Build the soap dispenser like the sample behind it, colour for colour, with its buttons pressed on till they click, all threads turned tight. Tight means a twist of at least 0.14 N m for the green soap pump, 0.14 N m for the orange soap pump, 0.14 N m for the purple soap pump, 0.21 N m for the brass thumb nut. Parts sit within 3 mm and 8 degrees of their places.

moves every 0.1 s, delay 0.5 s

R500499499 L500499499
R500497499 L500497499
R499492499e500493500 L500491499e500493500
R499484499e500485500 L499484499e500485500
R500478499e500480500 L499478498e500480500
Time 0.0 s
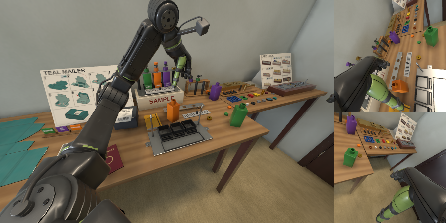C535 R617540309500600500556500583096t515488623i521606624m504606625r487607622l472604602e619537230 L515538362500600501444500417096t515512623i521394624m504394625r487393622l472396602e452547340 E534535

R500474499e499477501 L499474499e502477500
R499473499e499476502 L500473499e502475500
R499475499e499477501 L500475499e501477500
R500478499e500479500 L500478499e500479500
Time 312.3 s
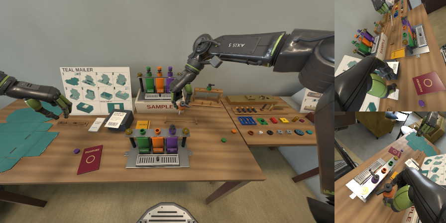C544 R513574338515597481404510474013t515527624i515567625m507545563r490542556l478542551e579518299 L401573323500600501412501453014t515468624i523439626m507439625r490460566l479461559e367552246 E500543

R494509494496499500500
R501507498
R502503499
hold
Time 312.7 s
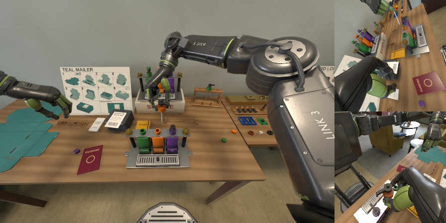C544 R495567328521587455407503464013t515527624i515567625m507545563r490542556l478542551e557523306 L401573323500600501412501453014t515468624i523439626m507439625r490460566l479461559e368552246 E500543

hold
hold
hold
R502503499
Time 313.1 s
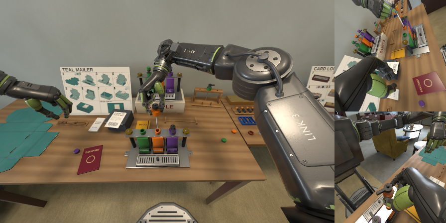C544 R490569325523582447408500461013t515527624i515567625m507545563r490542556l478542551e551528307 L401573323500600501412501453014t515468624i523439626m507439625r490460566l479461559e367552246 E500543

R502507500499500501500
R501509500
R501507499
R501504498
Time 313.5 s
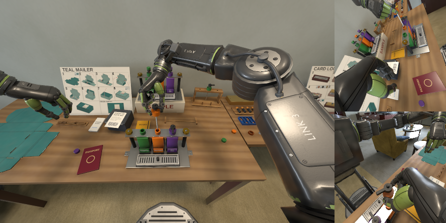C544 R490569325523582447408501461013t515527624i515567625m507545563r490542556l478542551e551528307 L401573323500600501411501453014t515468624i523439626m507439625r490460566l479461559e368552246 E500543

hold
hold
R501499499
R501500499
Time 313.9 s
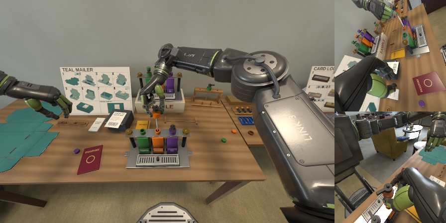C544 R490572325522582446408499461013t515527624i515567625m507545563r490542556l478542551e551530308 L401573323500600501412501453014t515468624i523439626m507439625r490460566l479461559e368552246 E500543

R501506499
R501513499
R501521499
R501526499
R501529499
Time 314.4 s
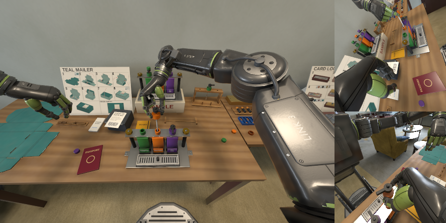C544 R490573325522582447408499461013t515527624i515567625m507545563r490542556l478542551e551530308 L401573323500600501412501453014t515468624i523439626m507439625r490460566l479461559e368552246 E500543

R501528499
R501523499
R501516498
R501508498
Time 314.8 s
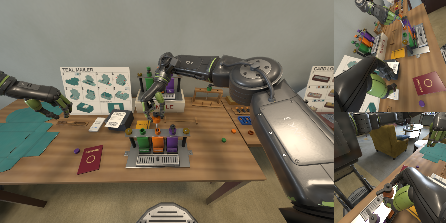C544 R490581325522582446408500461013t515527624i515567625m507545563r490542556l478542551e551533309 L401573323500600501412501453014t515468624i523439626m507439625r490460566l479461559e368552246 E500543

hold
hold
hold
R501500500501501500500
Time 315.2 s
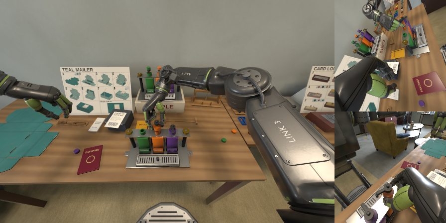C544 R490592325522581446408499461013t515527624i515567625m507545563r490542556l478542551e551539310 L401573323500600501412501453014t515468624i523439626m507439625r490460566l479461559e368552246 E500543

R501502500e498498499
R502504499
R501504498
R501505498
R501506499
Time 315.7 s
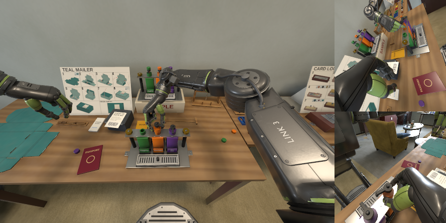C544 R490594325522582447408500461013t515527624i515567625m507545563r490542556l478542551e551540311 L401573323500600501412501453014t515468624i523439626m507439625r490460566l479461559e368552246 E500543

R501503499
hold
hold
Rt502521494i503479493
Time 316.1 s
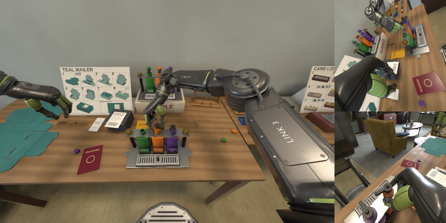C544 R490596325522582447408500462013t515527624i515567625m507545563r490542556l478542551e551540311 L401573323500600501412501453014t515468624i523439626m507439625r490460566l479461559e368552246 E500543

Rt501507498i501493498
Rt500499500i500501500
Rt500497500i500503500
Rt500495500i500505500
Rt500492500i500508500m500499505r500500503l500499501
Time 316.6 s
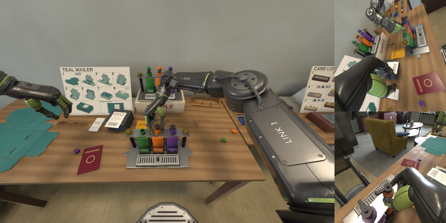C544 R490597325522582447408500462013t515527624i515567625m507545563r490542556l478542551e551541311 L401573323500600501412501453014t515468624i523439626m507439625r490460566l479461559e368552246 E500543

Rt500494500i500505500m500498507r500499504l501498505
Rt500497500m500499507r500498507l500499504
Rm500500506l500499502
Rr500499505l500500502
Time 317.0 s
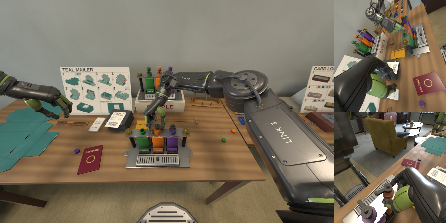C544 R490597325522582447408500462018t515524624i515570625m507545563r490542556l478542551e551541311 L401573323500600501412501453014t515468624i523439626m507439625r490460566l479461559e368552246 E500543

Rm500501503r500500502
Rr500500502
Rl500500502
R501498499
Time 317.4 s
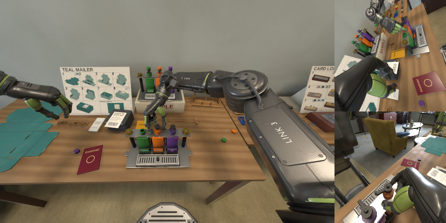C544 R490597325522582447408500462026t515518624i515575625m507543570r490541561l478540555e551541311 L401573323500600501412501453014t515468624i523439626m507439625r490460566l479461559e368552246 E500543

R500492501
R499484504l501500501
R497473507e490498499
R497464509e489500499
R499457506e491497499
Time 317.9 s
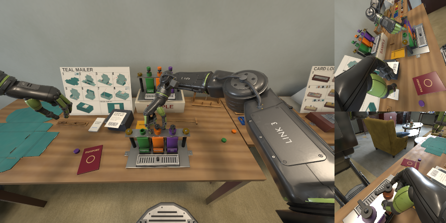C544 R490597325522582447408500462027t515518624i515575625m507544574r490540566l478540558e551541311 L401573323500600501412501453014t515468624i523439626m507439625r490460566l479461559e368552246 E500543

R500456501e494496499
R501465499e495498499
R502478498e495499500
R502489498e496501501
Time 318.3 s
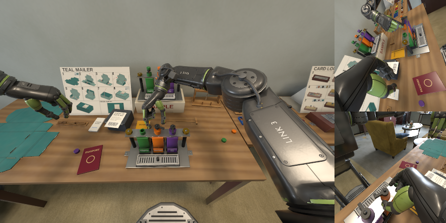C544 R489588328522582447408500462027t515518624i515575625m507544574r490540566l479540559e549540310 L401573323500600501412501453014t515468624i523439626m507439625r490460566l479461559e368552246 E500543

Re497501501
hold
hold
hold
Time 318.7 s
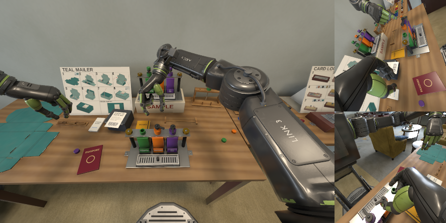C544 R489572329522582447407500462027t515518624i515575625m507544574r490540566l479540559e547538310 L401573323500600501412501453014t515468624i523439626m507439625r490460566l479461559e368552246 E500543

hold
hold
R501499498
hold
hold
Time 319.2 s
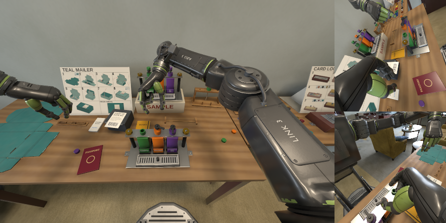C544 R489571329522582447408500462027t515518624i515575625m507544574r490540566l479540559e547538310 L401573323500600501412501453014t515468624i523439626m507439625r490460566l479461559e368552246 E500543

hold
Rt500497501i501504501m499500504
Rt500488502i503514502m499505523
Rt500478500i506523500m498527543
Rt501475498i507524498m497551543
Rt501482497i506516497m500549525
Rm503536506
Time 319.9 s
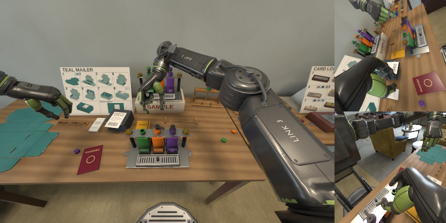C544 R489571329522582447407500462027t515518624i515576625m507544574r490540566l479540559e548538310 L401573323500600501412501453014t515468624i523439626m507439625r490460566l479461559e368552246 E500543

Rt500497499m503517500
hold
hold
hold
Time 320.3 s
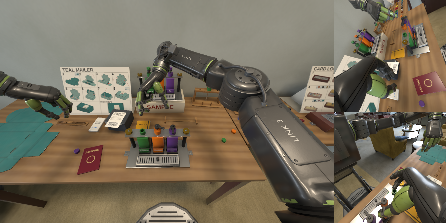C544 R489571329522582447407500462084t515493624i522602625m503581623r490540566l479540559e548538310 L401573323500600501412501453014t515468624i523439626m507439625r490460566l479461559e368552246 E500543

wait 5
R499499498500500502500
R496498498501500504500
R493496498502500506500
R489493498503501509500e501494499
R486492498503502512500e504492498
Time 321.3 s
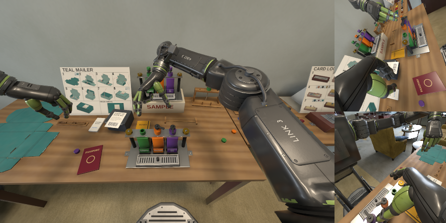C544 R489571329522582447408500462096t515488623i524606624m506606625r490540566l479540559e548538310 L401573323500600501412501453014t515468624i523439626m507439625r490460566l479461559e368552246 E500543

R483490498504503514500e505493499
R480488498504504515500e505493499
R478485497505505517500e508491499
R477483498505506518500e509490498
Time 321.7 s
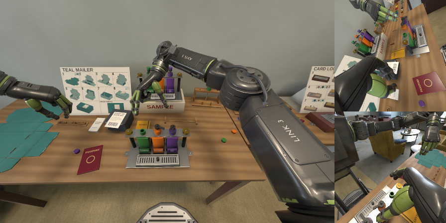C544 R486570329516584448408494462096t515488623i524606624m506606625r490540566l479540559e548539310 L401573323500600501412501453014t515468624i523439626m507439625r490460566l479461559e368552246 E500543

R476480499505507519500e510490497
R476479500505509520500e511489497
R477478502505512519500e513488496
R479476504505514518500e514488495
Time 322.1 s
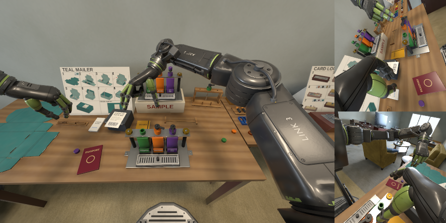C544 R476566329495588453409477466096t515488623i524606624m506606625r490540566l479540559e551535309 L401573323500600501412501453014t515468624i523439626m507439625r490460566l479461559e368552246 E500543

R481476507504516517500e514487494
R484478510503519515500e514487494
R487480512502521512500e514487493
R491483514501523509500e512486492
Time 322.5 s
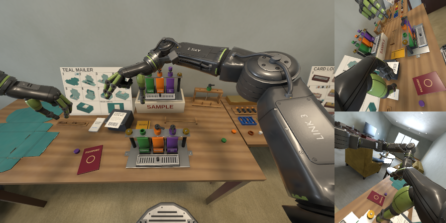C544 R464558329465586463415454473096t515488623i524606624m506606625r490540566l479540559e556530308 L401573323500600501412501453014t515468624i523439626m507439625r490460566l479461559e368552246 E500543

R494486515499524506500e510484491
R498491514496525503500e508484491
R501495512494526500500e506485491
R504501510492526497500e504485490
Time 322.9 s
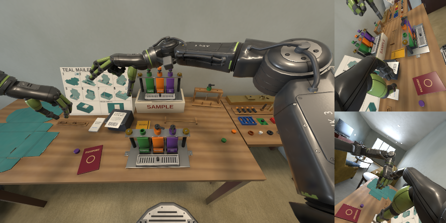C544 R455549333441577478423437488096t515488623i524606624m506606625r490540566l479540559e562524306 L401573323500600501412501453014t515468624i523439626m507439625r490460566l479461559e368552246 E500543

R507506507490525495500
R510511503488524493500e498483489
R514516498487524491500e497484490
R518520493486523489500e496484489
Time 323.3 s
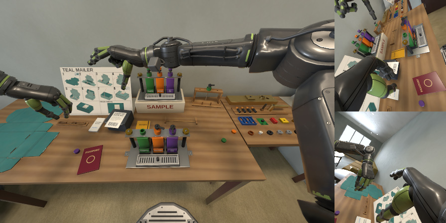C544 R451543341430571503431431521096t515488623i524606624m506606625r490540566l479540559e567517302 L401573323500600501412501453014t515468624i523439626m507439625r490460566l479461559e368552246 E500543

R521522490487522488500e495484488
R524524486488520486500e494485488
R527524484488518486500e494485489
R529523482489517486500e495487490
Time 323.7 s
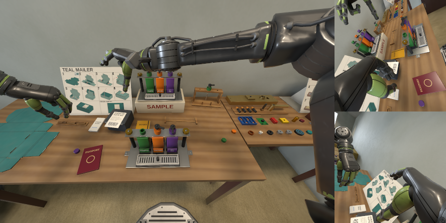C544 R455546345440578515440443556096t515488623i524606624m506606625r490540566l479540559e568510297 L401573323500600501412501453014t515468624i523439626m507439625r490460566l479461559e368552246 E500543

R530520481491516485500e495489491
R530518480492514485500
R528515480492512487500
R526512482493510488500
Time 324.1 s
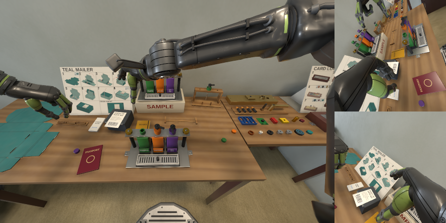C544 R465557340460591514454467582096t515488623i524606624m507606625r490540566l479540559e567504293 L401573323500600501411501453014t515468624i523439626m507439625r490460566l479461559e368552246 E500543

R522509485495508490500
R518507487496506492500
R514505490497504493500
R509502494498503496500
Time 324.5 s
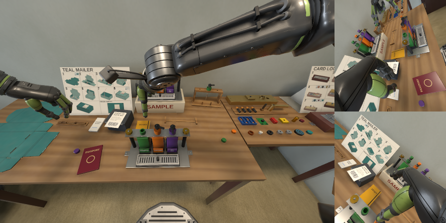C544 R479567332483598507470488595096t515488623i524606624m507606625r490540566l479540559e566499288 L401573323500600501412501453014t515468624i523439626m507439625r490460566l479461559e368552246 E500543

R504500497
R502499498500500499500
hold
hold
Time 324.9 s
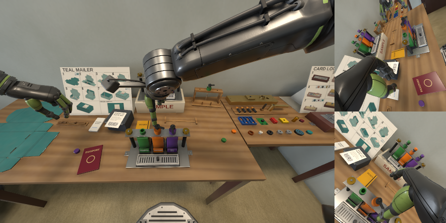C544 R488571325497600501480499598096t515488623i524606624m507606625r490540566l479540559e565496286 L401573323500600501412501453014t515468624i523439626m507439625r490460566l479461559e368552246 E500543

hold
hold
hold
R501499500
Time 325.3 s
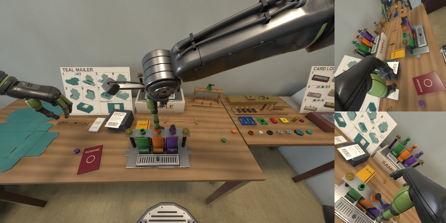C544 R489572324500600500482500598096t515488623i524606624m507606625r490540566l479540559e565495285 L401573323500600501412501453014t515468624i523439626m507439625r490460566l479461559e368552246 E500543

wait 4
R502508499t500505501i500497501m500498500
R502518499t500517501i500484501m500488500
R502533499501500501500t500516501m500488500
R502543498t500513500i500489500m500488500e495524524
R502539498t500513500i500488500m500488500e499531528
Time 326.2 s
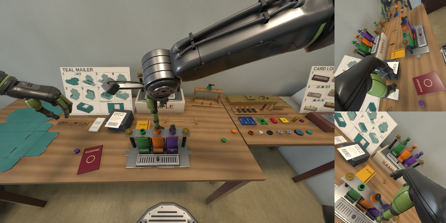C544 R489572324500600500482500598096t515488623i524606624m507606625r490540566l479540559e565495285 L401573323500600501412501453014t515468624i523439626m507439625r490460566l479461559e368552246 E500543

R502527499t500514500i500487500m500488500e501527522
R502513499t500507500i500488500m500488500e500515512
Rt500504500i500495500m500495500
Rt500502500i500498500m500495500
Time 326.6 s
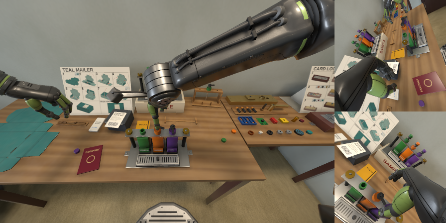C544 R490580325500600500482500598077t515502624i524592625m506596625r490540566l479540559e563498288 L401573323500600501412501453014t515468624i523439626m507439625r490460566l479461559e368552246 E500543

Ri500498500m500498500
R500500499i500499500m500496500
R501507500t500509499i500495499m500495499r500500499l500500499
R501513500500501500500t499500500i500500499m500499500r500501500l500499501
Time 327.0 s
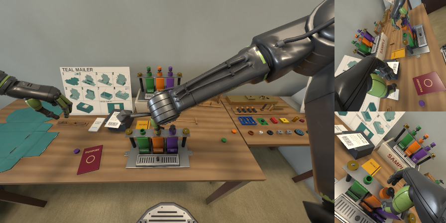C544 R490593324500600500482500598048t515516624i524578625m506581625r490540566l479540559e563509297 L401573323500600501412501453014t515468624i523439626m507439625r490460566l479461559e367552246 E500543

R501509499t500499500i500501500r500501500
R501502499500500500500i500503501r500500501l500500501
hold
Rt500499500
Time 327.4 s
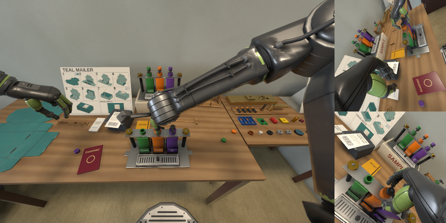C544 R490593324500600501482499598043t515518624i524575625m506577625r490540566l479540559e563509297 L401573323500600501412501453014t515468624i523439626m507439625r490460566l479461559e368552246 E500543

Rt500505500i500495500m500495500
Ri500494500r500500499
Ri500494500m500495500
Rt500504500i500494500m500495500
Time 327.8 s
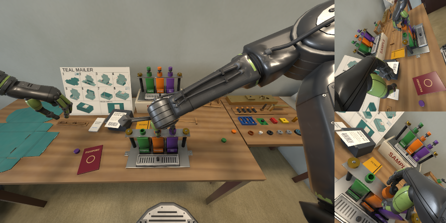C544 R490597324500600500482500598041t515519624i524576626m506576625r490540567l479539560e562511299 L401573323500600501412501453014t515468624i523439626m507439625r490460566l479461559e368552246 E500543

Ri500494500m500495500
Rt500503500i500494500m500495500
Rt499500500i500498500m500499500
Rt501511498i499494498m500495498r500500499l500500499
Rt502522494i498489496m499491496r500500497l501500497
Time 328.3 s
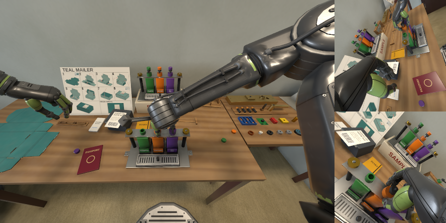C544 R490597324500600500482500598032t515523624i524570626m506571625r490540566l479539560e562511299 L401573323500600501412501453014t515468624i523439626m507439625r490460566l479461559e368552246 E500543

Rt503529490i498486495m499487494
Ri498486495r500500497l501500497
Rt502528490i498484495m500486495r500500497
Rr500500497l500500498
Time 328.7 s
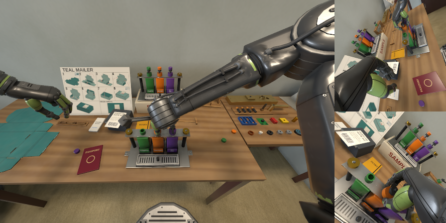C544 R490597324500600500482500598027t515524625i524566626m506567626r490540566l479539560e562511299 L401573323500600501412501453014t515468624i523439626m507439625r490460566l479461559e368552246 E500543

Rr500500497l500500498
Rt501520494i498489497m500490496r500500497l500501498
Rt501519494l500501498
Rr500501498l500501498
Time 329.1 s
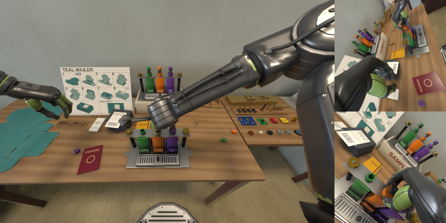C544 R490597324500600500482500598023t516527624i524565625m506566625r490540562l479539556e562511299 L401573323500600501412501453014t515468624i523439626m507439625r490460566l479461559e368552246 E500543

R501497499l500501498
R501496499
R501495499t501521494i497488496r499501499l500501499
R501494499500496500500t501524492i497487495m499488495
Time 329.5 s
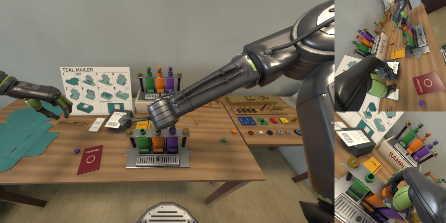C544 R490597324500600500482500598023t516527624i525565626m506566625r490540559l479540554e562511299 L401573323500600501412501453014t515468624i523439626m507439625r490460566l479461559e368552246 E500543

R501494499500479500500t502527491i497485495m499487495r499501499
R502497499500461500500t503528490r500502499e534507499
R502500499500457500500m500486495
R502500499500461500500e522504496
R501500499500465500500
